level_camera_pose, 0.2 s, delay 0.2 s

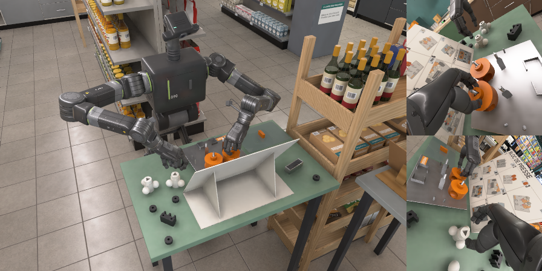R -128 884 904, 0 100 0, 100 0 -4, 45, tips 15 17 124, 24 77 125, 6 77 125, -10 40 66, -21 39 59. L 119 916 1041, 0 100 0, 63 0 78, 26, tips 15 -27 125, 24 -69 125, 6 -66 125, -10 -41 60, -21 -40 54. Base. Camera 992, -1 63 78, 100 1 0
R468721476500600500600500496045t500500500i500500500m500500500r500500500l500500500 L530729510500600500563500578026t500500500i500500500m500500500r500500500l500500500 B500500500

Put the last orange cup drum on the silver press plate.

R468731476500600500600500496030t501509499i500494500m500495500r500500499 L530729510500600500563500578032t500504500i500497500m500496500r500500502l501500500
